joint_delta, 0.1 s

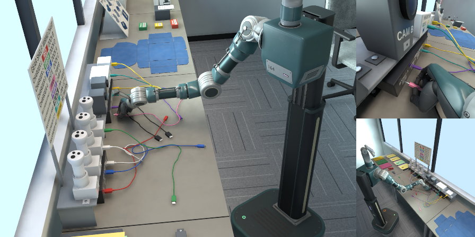R joints 20 25 20 61 -26 -63 108, 516 -615 11, 45 -21 -87, -42 -91 0, 1, tips 17 34 106, 19 55 108, 7 45 63, -10 43 55, -22 42 51. Torso joints 734. Base. Camera 1168 1008 1168, -43 -70 -57, -83 55 -5

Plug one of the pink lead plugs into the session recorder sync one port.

R520494501482479477525499t501507497i502491493m500500500r500501500l500500500 B500500500
